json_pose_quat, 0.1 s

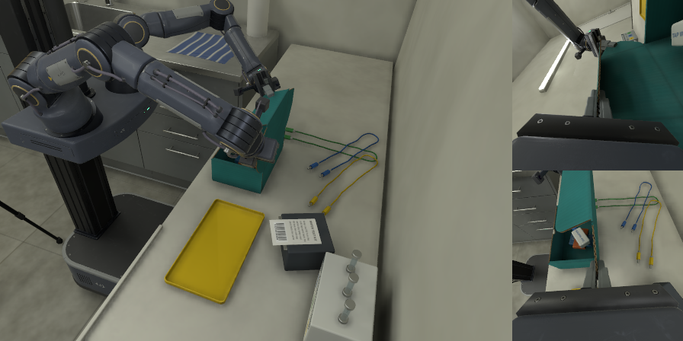R 656 -159 179, 0 67 -75, 100 0 0, 3. L 613 79 215, 45 -87 21, 43 0 -90, 3. Base. Camera 838 -819 720, -21 73 -66, 95 32 6
{"right": {"position": [0.656, -0.159, 0.179], "rotation": [0.250, -0.661, -0.661, -0.253], "gripper": 0.003}, "left": {"position": [0.613, 0.079, 0.215], "rotation": [0.327, -0.027, 0.627, -0.707], "gripper": 0.003}, "base": [0.000, 0.000, 0.000]}

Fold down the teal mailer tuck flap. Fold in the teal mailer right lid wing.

{"right": {"rotation": [0.254, -0.661, -0.659, -0.253], "gripper": 0.004}, "left": {"position": [0.613, 0.079, 0.214], "rotation": [0.334, -0.019, 0.623, -0.707], "gripper": 0.004}}
